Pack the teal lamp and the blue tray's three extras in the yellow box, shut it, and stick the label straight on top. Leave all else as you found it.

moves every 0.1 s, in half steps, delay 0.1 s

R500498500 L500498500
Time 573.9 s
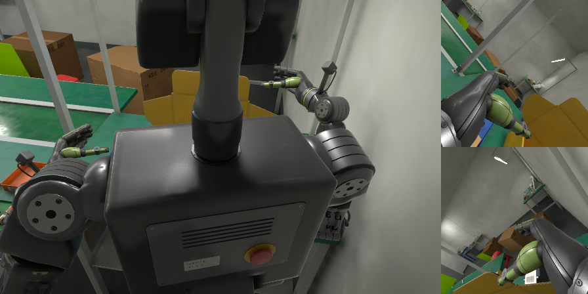C538 R545588445412508546546496589096t515488623i521606624m504606625r487607622l472604602e578653362 L419621406577499564564508423096t515512623i521394624m504394625r487393622l472396602e412645285

hold
Li501500500r500511501l500502501
Li502500500m501500500r500542494l502524507
Li502500500m502500500r502563467l506554496
Lr503550448l507561468
Ll505538455
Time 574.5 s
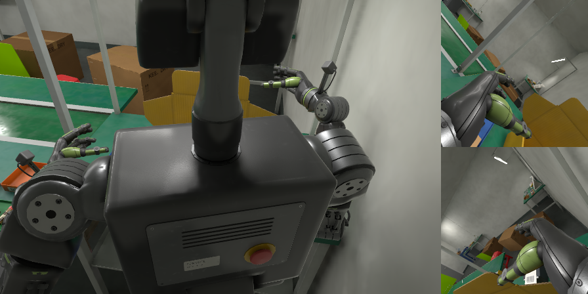C538 R545588445412508546546496589096t515488623i521606624m504606625r487607622l472604602e578653362 L419621407577499564564508423096t515512623i523395624m505394625r488438613l474424609e412645285

Ll501511465
Ll500500486
Lr500500498l501500496
Lr500499496l501499497
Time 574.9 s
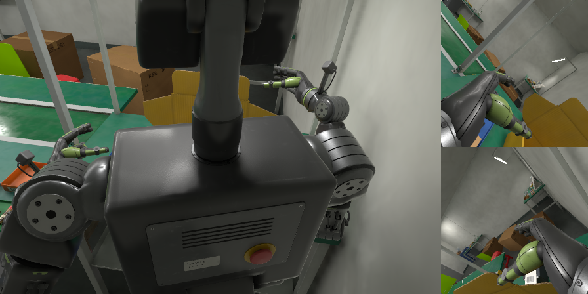C538 R545588445412508546546496589096t515488623i521606624m504606625r487607622l472604602e578653362 L419621407577499564564508423096t515512623i523394624m506394625r490461570l478462563e412645285

Ri501500500r500489501l500498501 Lr500500498l501500498
Ri502500500m501500500r500458494l502476507 Lr500500498l500499499
Ri502500500m502500500r502437467l506446496 Lr500500498l500499499
Rm502500500r503450448l507439468
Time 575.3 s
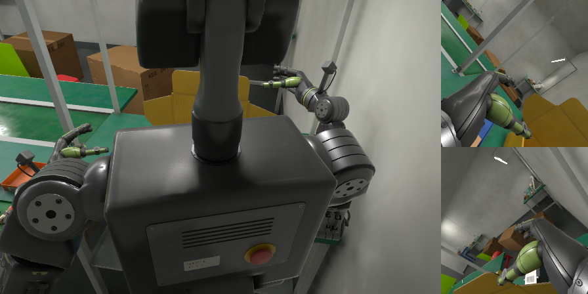C538 R545588445412508546546496589096t515488623i522605624m504606625r487589622l472597606e578653362 L419621407577499564564508423096t515512623i523394624m506394625r490460568l479462560e412645285

Rr502478457l505462455
Rl501489465
Rl500500486
Rr500500498l501500496
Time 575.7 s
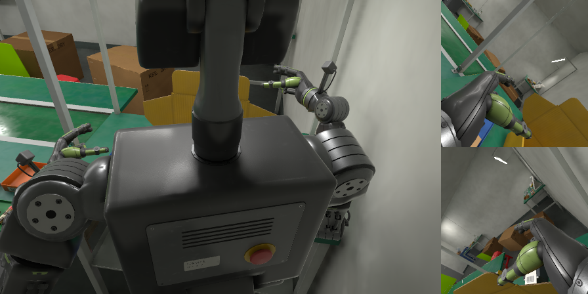C538 R545588445412508546546496589096t515488623i523606624m506606625r490540572l479537570e578653362 L419621407577499564564508423096t515512623i523394624m506394625r490460566l479461560e412645285

Rr500500498l501500498 B499503498
Rr500500498 B497511491
Rr500500498 B495523482
Rl500501499 L494500495 B492534474
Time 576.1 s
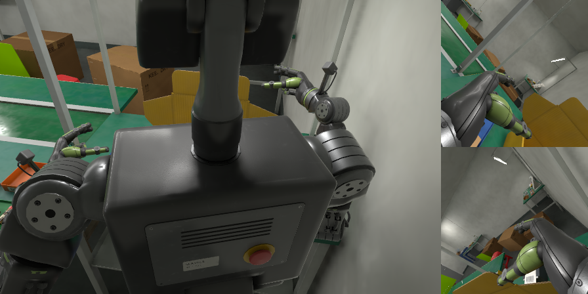C538 R546589444412508547547496588096t515488623i523606624m506606625r490539568l479538561e577653361 L419621407577500563563508423096t515512623i523394624m506394625r490460566l479461560e410645285

R487494493 B490544467
Rr500501499l500501499 B488551461
B487556456
B487559454
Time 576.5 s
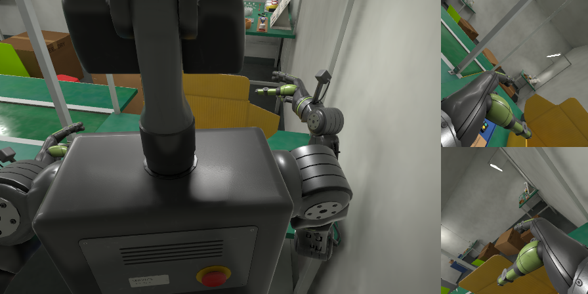C538 R540588432417508556555496583096t515488623i523606624m506606625r490540567l479539560e563653346 L410621407583499555555508417096t515512623i523394624m506394625r490460566l479461560e390645287

B487560454
B488558455
B488555457
B489549462
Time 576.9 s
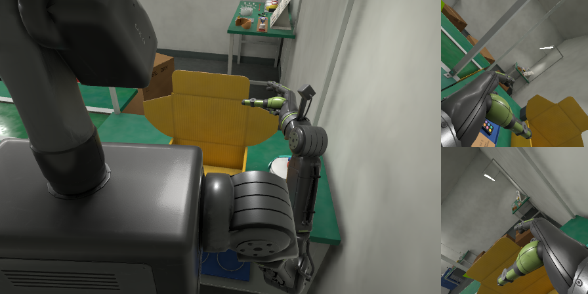C538 R531588415426508567567496574096t515488623i523606624m506606625r490540567l479539560e542653327 L399621408590499543543508410096t515512623i523394624m506394625r490460566l479461560e362645293

B491541468
B493532475
B495522483
B497510492
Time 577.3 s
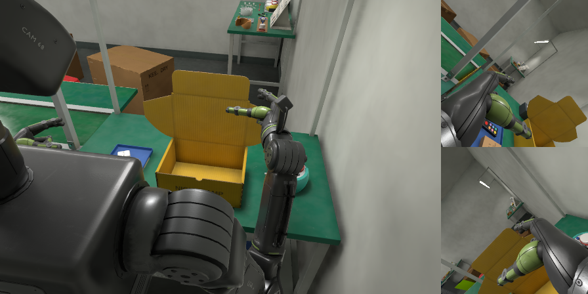C538 R522588404433508574574496567096t515488623i523606624m506606625r490540567l479539560e525653315 L391621411594499534534508406096t515512623i523394624m506394625r490460566l479461560e343645300

hold
hold
hold
hold
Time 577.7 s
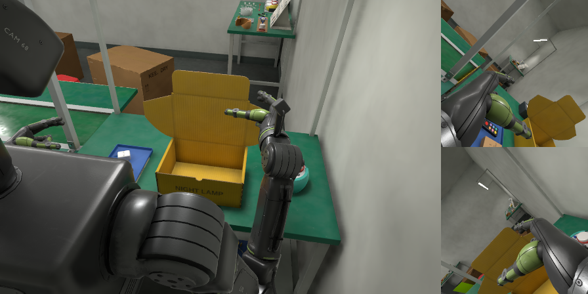C538 R523589403434508575575496566096t515488623i523606624m506606625r490540567l479539560e523653313 L391621411595500532532508406096t515512623i523394624m506394625r490460566l479461560e340645301

hold
hold
hold
hold
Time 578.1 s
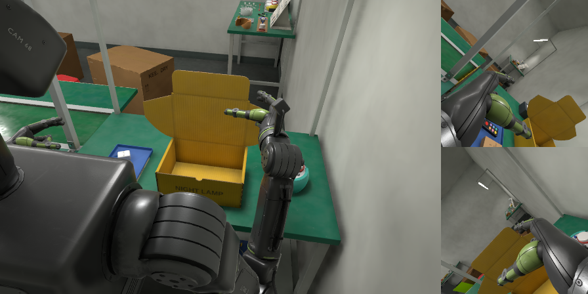C538 R522588403434508575575496566096t515488623i523606624m506606625r490540567l479539560e523653314 L390621412595499532532508406096t515512623i523394624m506394625r490460566l479461560e341645301

R539514515487504493500t500502501i500497501m500498500 L509478507499502512500t500498501i500503501m500502500
R573528532473506486500t500512501i500485501m500488500 L513458517500506524500t500488501i500515501m500512500
R588534539468506483500t500511501 L518452521501508530500t500489501
R587536537468508483500t500511501m500488500 L518452521501506530500t500489501m500512500
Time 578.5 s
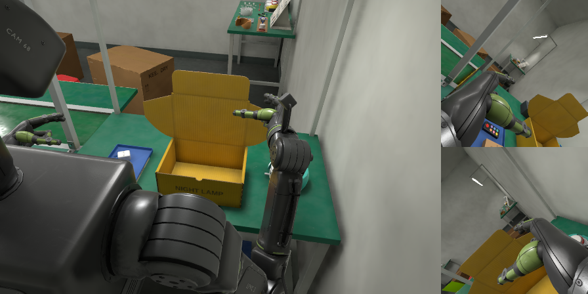C538 R530592406437519575576499565094t515492624i523600626m506602625r490540567l479539560e530649315 L392617413595508530530511405094t515508624i523400626m506398625r490460566l479461560e333640306

R585538533468510483500t500506501i500501500m500497500r500500499 L518450519501504530500t500490501i500501500m500504500l500500499
R583542529470510480500t500519500i500494500m500492499r500500497l500500498 L518450519503504530500t500496500i501500500m500503500l500501500
R580546525470508480500t500504500i500497500m500498500r500500499l500500499 L517450517503504530500t500491500i500506500m500504500r500500499l500500499
R576548522470510480500t500512500i500491500m500493500r500500498l500500498 L519452514502504528500t500502500i501500500m500501500r500499500l500500501
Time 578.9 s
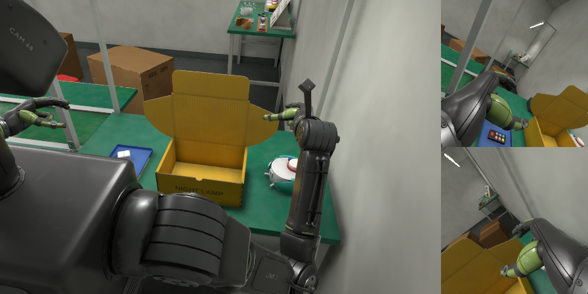C538 R549602414445544571580503560070t515506625i523591626m506591625r490540565l479539559e543639317 L396608418592529527523518404071t515495625i523409626m506408625r490460566l479461559e326634320

R572550520470510480500t500492499i501503500m500502500r500500501l500500501 L519452514502502528500t500503500i500499500r500500501
R566554516470510482500 L519454512503502530500r500500501
R559556513470512482500 L519456510503502530500
R551558512470512480500r500500501 L517458509505502530500
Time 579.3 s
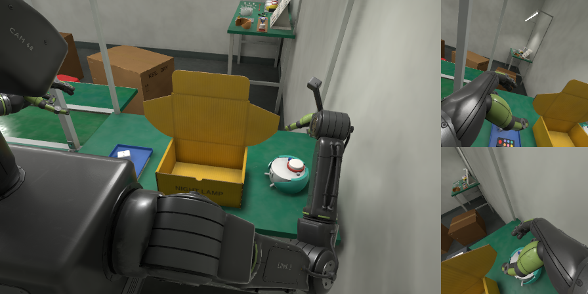C538 R565614419457566562584505553067t515507625i524589626m506589625r490540565l478539559e551632319 L400598421583549526516524404071t515496625i524410626m506409625r490460566l479461560e321623336

R541560511470512480500 L517460507505500530500
R531562511472512480500 L516462505505500530500
R523564514472512480500 L516466505504500528500
R513566517472512480500 L514470503504498528500
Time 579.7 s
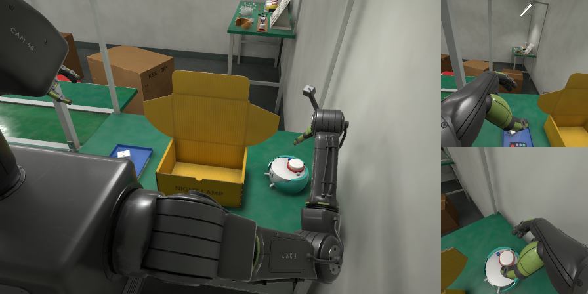C538 R576629421473584548589504545071t515504624i524590626m506590625r490540566l478539559e552628322 L403591423570566528510530405072t515497625i524410626m506409625r490460566l479461560e320611350

R501572516477512484500 L514472501505496530500
R495572514483510487500 L514474499504496528500
R495544508489506493500 L510484497503498516500
R498512500
